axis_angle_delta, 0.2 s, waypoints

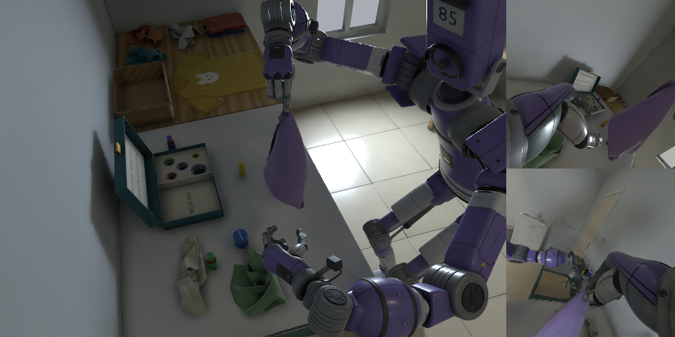R 519 -32 442, 5 39 -92, 38 84 38, 0, tips 14 41 124, 17 52 126, 6 45 63, -10 43 56. L 579 160 248, -42 -85 -33, -89 45 -1, 26, tips 15 -19 124, 15 -75 125, 6 -44 74, -10 -40 66. Base. Camera 745 625 971, -14 -68 -72, -97 26 -5

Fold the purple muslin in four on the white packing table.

right position: -0.6 0.2 0.0; rotation: -0.06 -0.11 0.99 5.5; gripper: 0.1; thumb: 0.2 1.0 -0.3; index: 0.2 -1.0 -0.4; middle: 0.0 0.0 0.1; ring: 0.0 -0.1 0.0
left position: 0.2 -0.1 0.1; rotation: 0.24 -0.12 -0.96 2.6; gripper: 2.6; thumb: 0.0 0.1 0.0; index: 0.0 0.0 0.0; middle: 0.0 0.0 0.0; ring: 0.0 0.0 0.0
base: 0.0 0.0 0.0
